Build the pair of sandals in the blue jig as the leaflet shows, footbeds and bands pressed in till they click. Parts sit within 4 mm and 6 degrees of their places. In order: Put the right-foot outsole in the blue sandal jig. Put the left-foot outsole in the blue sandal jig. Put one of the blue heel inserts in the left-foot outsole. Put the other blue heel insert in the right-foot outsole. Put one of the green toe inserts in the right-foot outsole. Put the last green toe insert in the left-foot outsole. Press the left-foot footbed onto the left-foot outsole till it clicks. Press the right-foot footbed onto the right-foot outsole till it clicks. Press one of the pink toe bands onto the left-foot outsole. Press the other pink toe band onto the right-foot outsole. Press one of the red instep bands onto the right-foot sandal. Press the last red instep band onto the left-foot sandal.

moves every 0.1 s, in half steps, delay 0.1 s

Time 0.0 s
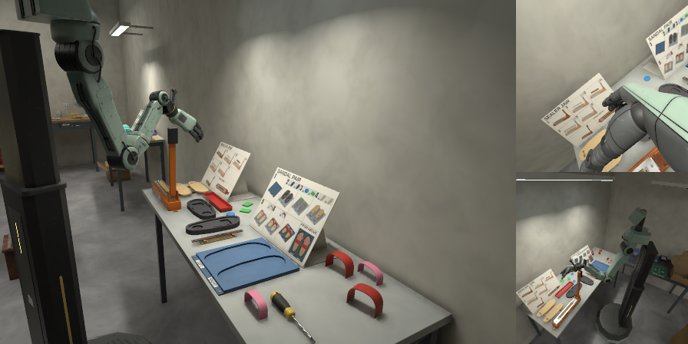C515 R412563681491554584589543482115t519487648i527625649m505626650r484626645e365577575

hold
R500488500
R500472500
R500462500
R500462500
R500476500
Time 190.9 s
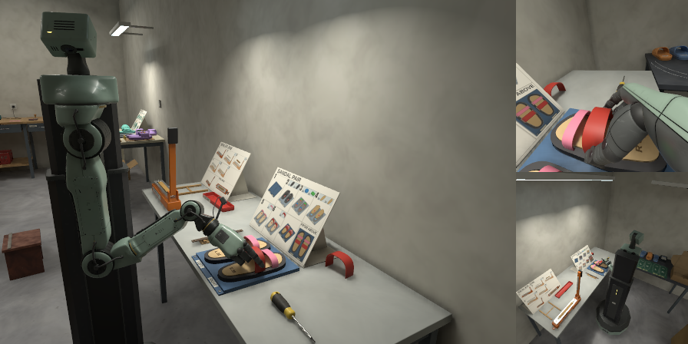C515 R498648503558575533549500413059t519504649i520610651m508554576r486552567e371646494

R502524501t502536497
R503524503
R505524503
R505520503t500537496i501463497
R502508501
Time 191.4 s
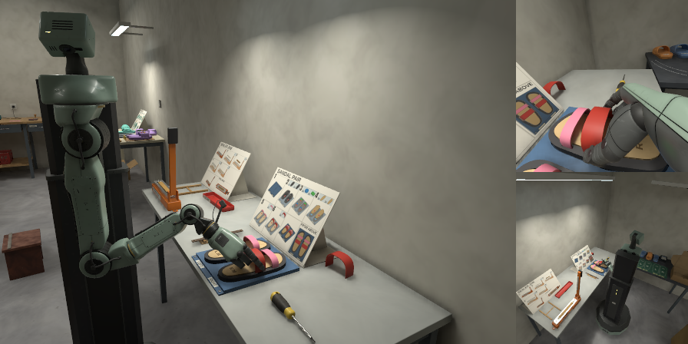C515 R498651503559574533549499413060t522504649i521610651m508554576r486552567e370646493

R500498500
R500494500
R498490501
hold
hold
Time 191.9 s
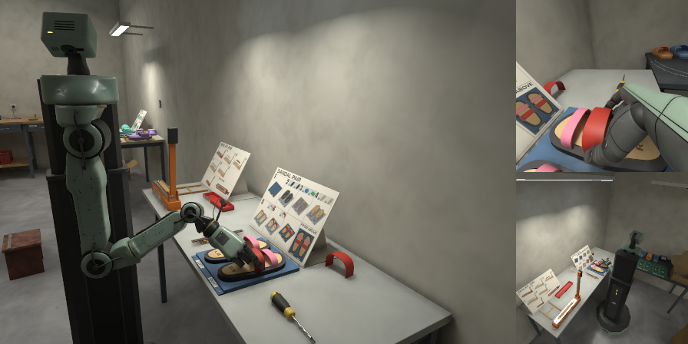C515 R498649503558575533549500413060t520504649i518610650m508554576r486552567e370646493

hold
R500502500
R499506498t502528499i503472500
Rt501509501i501491501
R500502500t500499500i500501500
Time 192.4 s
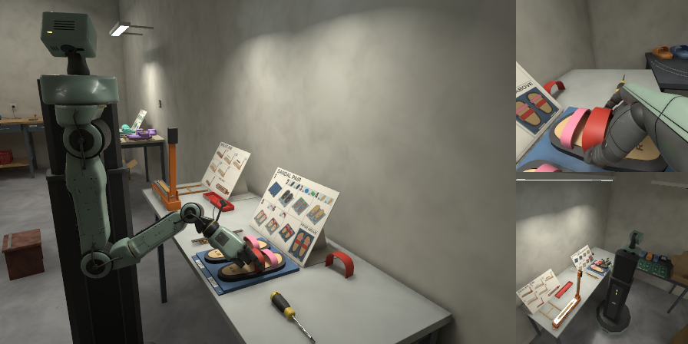C515 R498650503558575533549500413060t520504649i519610650m508554576r486552567e370646493

hold
Ri500501500
Rt499500500
Rt500498500i500502500
Rt500493500i500505500m500499504r500498503
Ri500506500m500498508r501497507
Rt500497500i501503500m500498509r501497508
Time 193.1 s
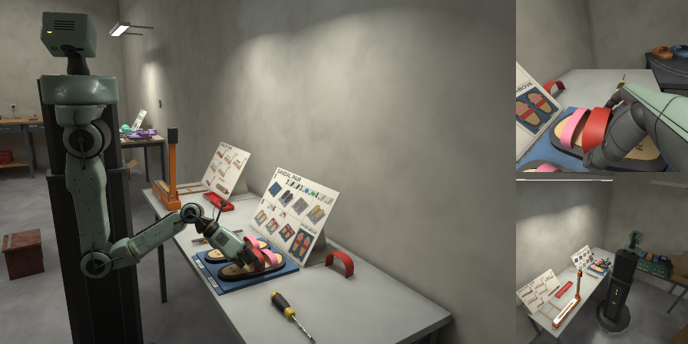C515 R498650503558575533549500413070t519497649i519617650m508554578r486551569e370646493

Ri501499500m500499508r501499507
Rm500500506r500500505
hold
Rr500500502
hold
R498496499
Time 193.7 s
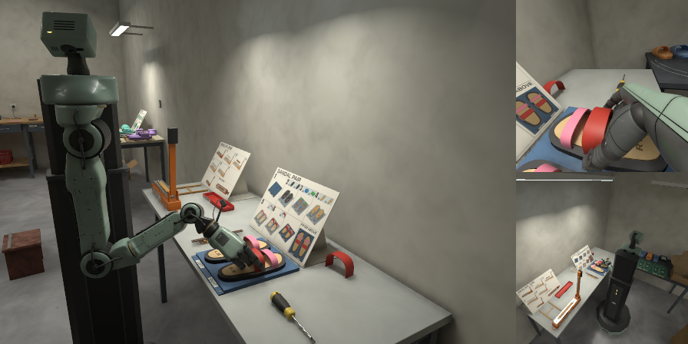C515 R498650503558575533549500413070t519496649i520617650m508552589r487549579e370646493

R485482492
R471466483t500497500i500502500
R468456482
R477452483t500498500
R503444487
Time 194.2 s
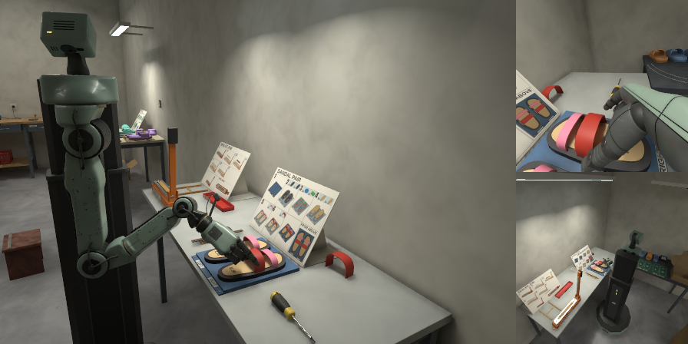C515 R492642500558575533549500413074t519493649i520619650m508552589r487549579e368646493

R530438490502500499500
R560438492501498498500
R583444492501496498500
R596460495501494498500
R604476495501494498500
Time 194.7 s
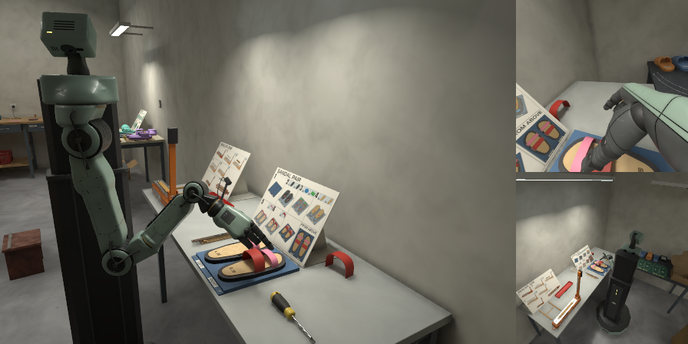C515 R509626497558573536552500415074t519493649i520619650m508552589r487549579e393644496

R606492492501494498500
R607502490501494498500
R607510488499496498500
R605516490498496499500
R602528495498496501500
